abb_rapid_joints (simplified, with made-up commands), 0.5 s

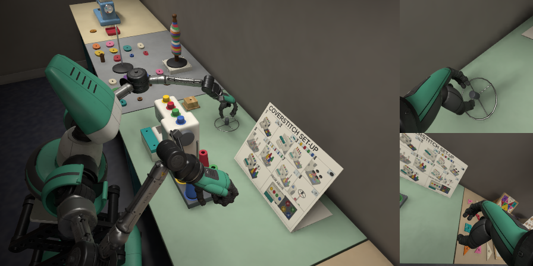R joints 144 73 -76 96 90 -100 23, 519 -380 324, 0 0 -100, 100 0 0, 45, tips 15 17 124, 24 77 126, 6 77 125, -10 41 66, -21 40 59. L joints 119 51 -97 74 70 -64 44, 731 345 60, -1 1 -100, -96 -27 1, 38, tips 15 -20 124, 24 -73 126, 6 -73 126, -10 -40 66, -22 -39 59. Torso joints 87. Base. Camera 398 -922 1008, 12 77 -63, 99 -16 0
T_ROB_R: MoveAbsJ [144.1,73.0,-76.4,95.8,89.7,-99.9,22.8], v10, fine, tool0;
T_ROB_R: g_MoveTo 44.9;
T_ROB_R: Set_thumb [14.7,16.9,124.3];
T_ROB_R: Set_index [23.7,77.0,125.6];
T_ROB_R: Set_middle [6.2,76.7,125.2];
T_ROB_R: Set_ring [-9.7,40.7,66.3];
T_ROB_R: Set_little [-21.4,39.5,59.2];
T_ROB_L: MoveAbsJ [119.4,51.2,-96.7,74.5,70.1,-63.7,44.3], v10, fine, tool0;
T_ROB_L: g_MoveTo 38.1;
T_ROB_L: Set_thumb [14.7,-20.1,124.4];
T_ROB_L: Set_index [23.7,-73.2,125.6];
T_ROB_L: Set_middle [6.4,-73.2,125.5];
T_ROB_L: Set_ring [-9.5,-40.5,66.0];
T_ROB_L: Set_little [-21.6,-39.0,59.1];
Set_torso [87.1];
Set_base [0.0,0.0,0.0];

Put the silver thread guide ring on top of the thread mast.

T_ROB_R: Set_thumb [14.7,17.0,124.3];
T_ROB_R: Set_index [23.9,77.4,125.6];
T_ROB_R: Set_middle [6.1,76.7,125.2];
T_ROB_R: Set_ring [-9.7,40.7,65.9];
T_ROB_R: Set_little [-21.2,39.5,58.8];
T_ROB_L: MoveAbsJ [115.9,51.3,-96.9,74.3,68.2,-60.5,45.8], v80, fine, tool0;
T_ROB_L: g_MoveTo 38.5;
T_ROB_L: Set_thumb [14.8,-19.9,124.4];
T_ROB_L: Set_middle [6.4,-73.8,125.5];
T_ROB_L: Set_ring [-9.5,-40.5,66.2];
T_ROB_L: Set_little [-21.5,-38.9,58.2];
Set_base [0.0,-0.1,0.0];
